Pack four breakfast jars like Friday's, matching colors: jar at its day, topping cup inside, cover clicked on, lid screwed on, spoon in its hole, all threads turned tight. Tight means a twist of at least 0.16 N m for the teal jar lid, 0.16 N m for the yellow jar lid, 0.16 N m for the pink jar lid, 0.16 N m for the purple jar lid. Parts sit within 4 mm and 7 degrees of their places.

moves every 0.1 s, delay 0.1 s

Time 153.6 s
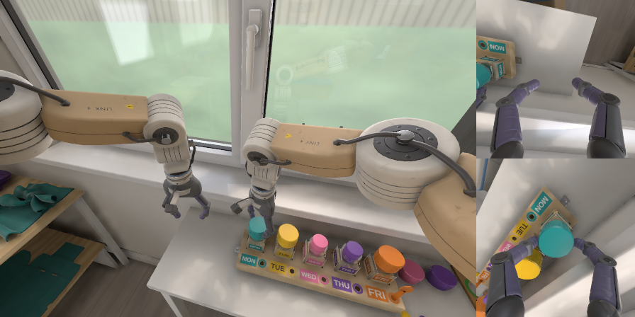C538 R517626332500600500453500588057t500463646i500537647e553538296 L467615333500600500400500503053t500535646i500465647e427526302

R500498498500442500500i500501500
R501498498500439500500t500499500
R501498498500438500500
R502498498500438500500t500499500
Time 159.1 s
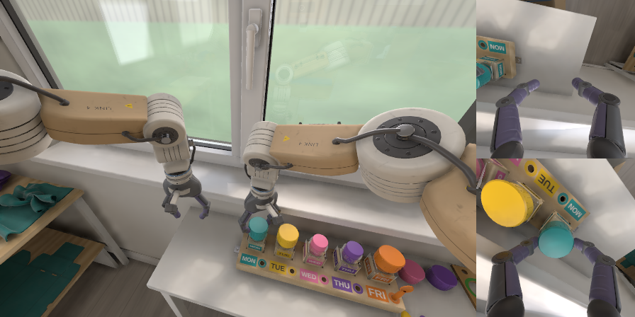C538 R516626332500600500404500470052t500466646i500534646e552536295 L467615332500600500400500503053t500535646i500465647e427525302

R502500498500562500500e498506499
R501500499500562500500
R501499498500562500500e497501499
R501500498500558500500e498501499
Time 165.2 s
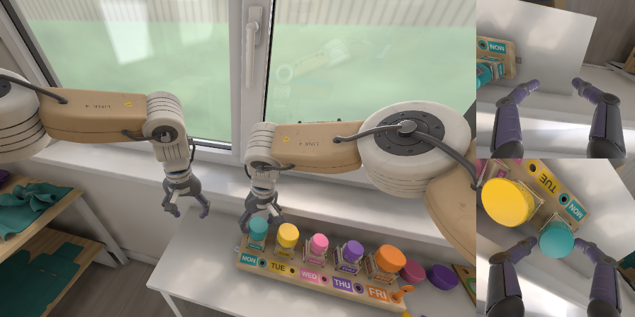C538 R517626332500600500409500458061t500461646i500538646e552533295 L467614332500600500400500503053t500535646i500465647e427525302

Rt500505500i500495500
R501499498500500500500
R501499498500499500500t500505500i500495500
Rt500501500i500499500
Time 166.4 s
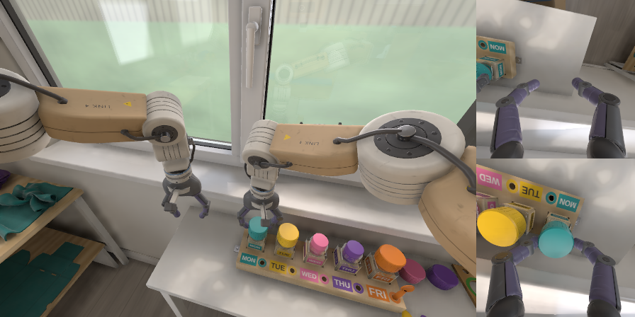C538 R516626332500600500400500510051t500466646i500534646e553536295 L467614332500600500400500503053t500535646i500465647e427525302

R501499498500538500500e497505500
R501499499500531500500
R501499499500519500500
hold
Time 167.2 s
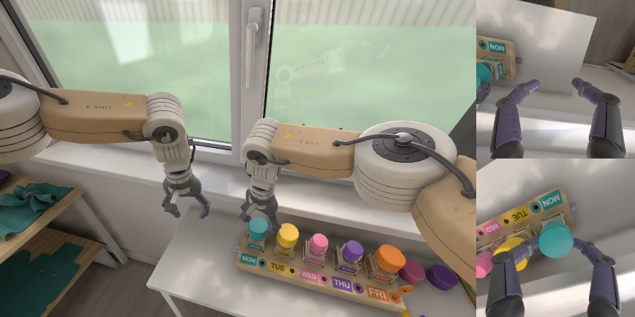C538 R516626332500600500424500565051t500466646i500534646e552539296 L467614332500600500400500503053t500535646i500465647e427525302

hold
hold
hold
Rt500512498i500483497
R501496498t500499500i500499500
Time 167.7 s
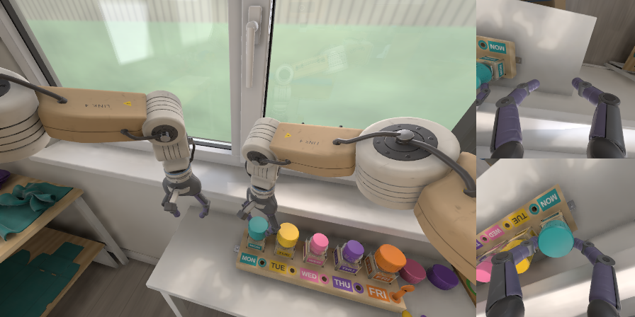C538 R516626332500600500429500570051t500466646i500533646e552538295 L467614332500600500400500503053t500535646i500465647e427525302

R502488497t500498500i500502500
R506479497t500496500i500504500e508484502
R520473494t500493500i500507500e524471502
R537473491500500500500i500506500e540468502
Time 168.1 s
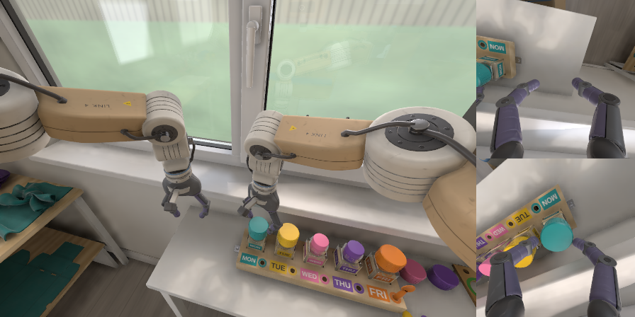C538 R518620332500600500429500571058t500463646i500537647e554535296 L467613332500600500400500503053t500535646i500465647e427524301

R550480488501499499500i500504500
R554489486502498499500t500499500
R555496485502497498500
R555499485502497497500
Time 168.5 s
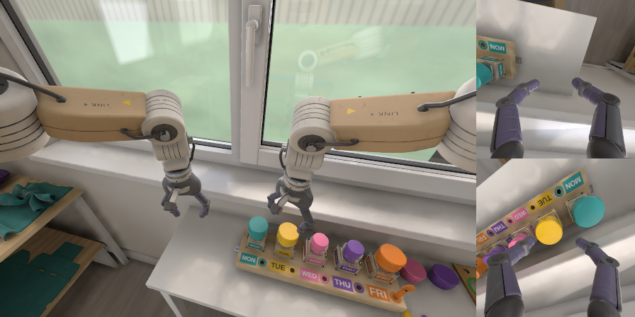C538 R537613327501600503428499570068t500458646i500542647e574524296 L467613332500600500400500503053t500535646i500465647e426524301

R556501485503497497500
R555501485503497497500
R555501485503497497500e543496483
R555501486503497497500
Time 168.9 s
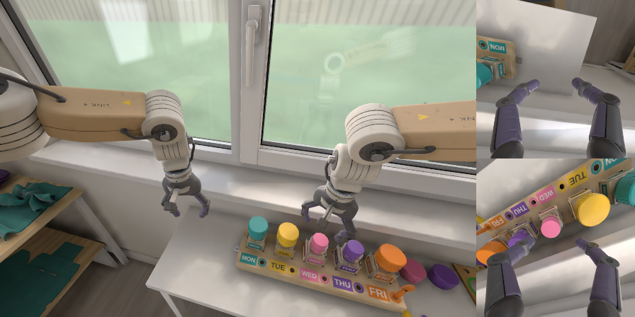C538 R560614322504600508425498566068t500458646i500542647e596523292 L467613332500600500400500503053t500535646i500465647e426524302

R554501486503498497500
R553501485502498497500
R554501485502497497500
R554501485503497497500
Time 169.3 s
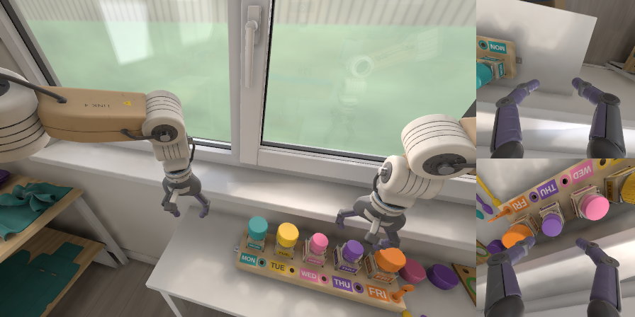C538 R583615317507599512423498563068t500458646i500542647e614523282 L467613332500600500400500503053t500535646i500465647e426525302

R553501486503497496500
R554501485503497496500
R555501486503497496500
R554503486503497497500
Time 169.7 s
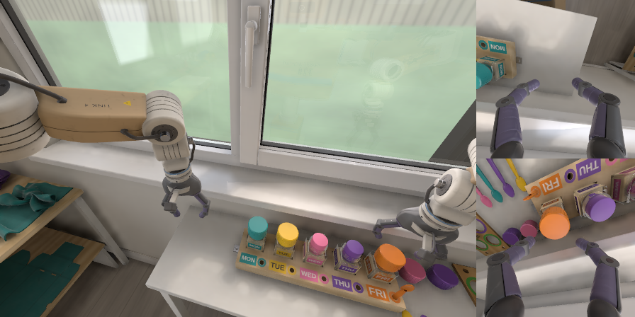C538 R605617312511598517420499560068t500458646i500542647e629526268 L467613332500600500400500503053t500535646i500465647e426525302

R551510486503498497500
R545520487503498497500
R531534491502498497500
R517545495e503526498 Le502500500
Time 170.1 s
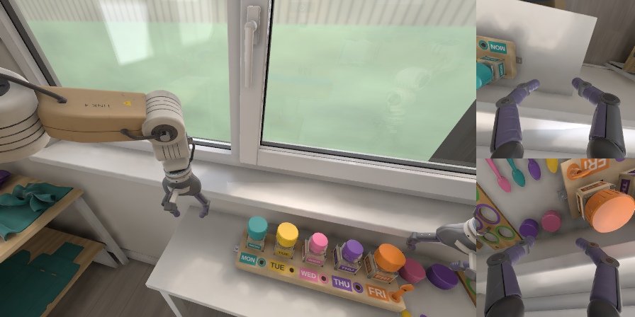C538 R625623308513597521418499557068t500458646i500542647e639533251 L466613333500600500400500503053t500535646i500465647e426525302

R507548501
R503542505
R500530509
R500517509
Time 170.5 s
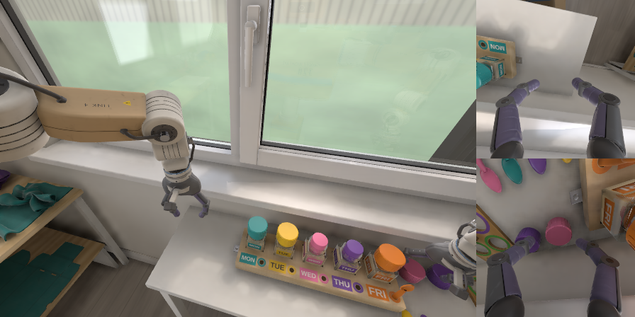C538 R629642308515597521418500557068t500458646i500542647e639542253 L466613333500600500400500503053t500535646i500465647e426524302

R499506506
hold
R498498499
hold
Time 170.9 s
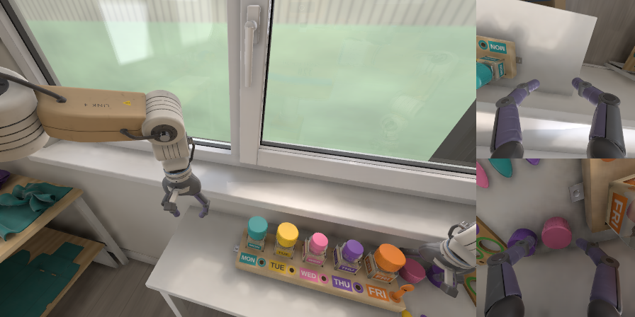C538 R629645311514597521417500556068t500458646i500542647e638544256 L466613333500600500400500503053t500535646i500465647e426524302

hold
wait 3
R497498500
hold
R497498500
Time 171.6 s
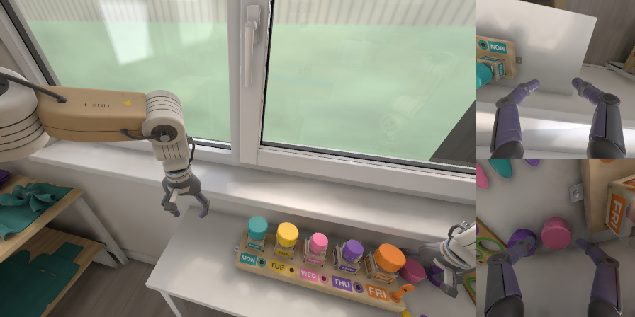C538 R629645311514597521418500557068t500458646i500542647e638544256 L466613333500600500400500503053t500535646i500465647e426524302

hold
hold
R500499499t500501500i500499500
R501504501500503500500t500505500i500495500
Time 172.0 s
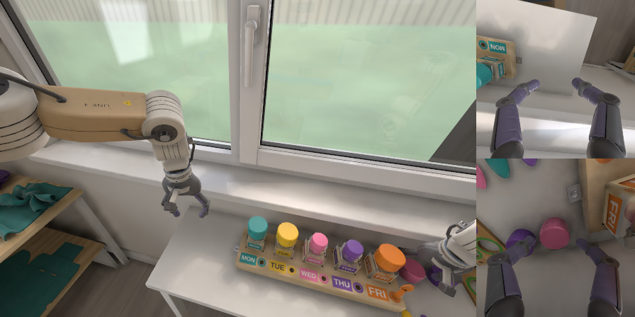C538 R628645311514597521417500556068t500458646i500542647e638544256 L466613333500600500400500503053t500535646i500465647e426524302

R502510502500505500500
R502512503500506500500t500505500i500495500
R502511502500505499500t500505500i500495500
R501505501t500505500i500495500
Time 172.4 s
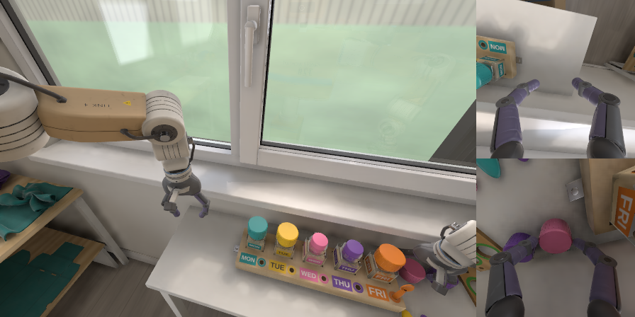C538 R630649312515597520421500562057t500463646i500537647e636546259 L466613333500600500400500503053t500535646i500465647e426524302

Rt500501500i500499500
R499499499t500503499i500495499
R499499499
Ri500494499
R499497498
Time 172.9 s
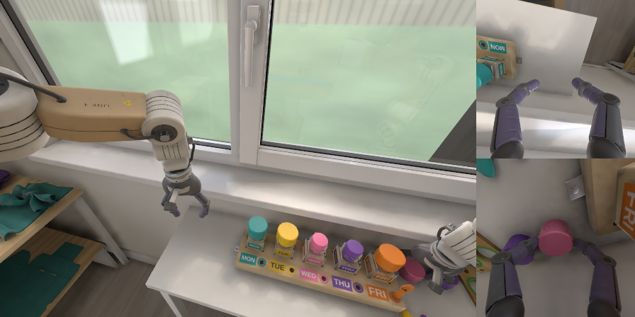C538 R630650312516597520422500563054t500465646i500535646e636547260 L466613333500600500400500503053t500535646i500465647e426524302

R498489494
R497479489
R495466483
R494456480
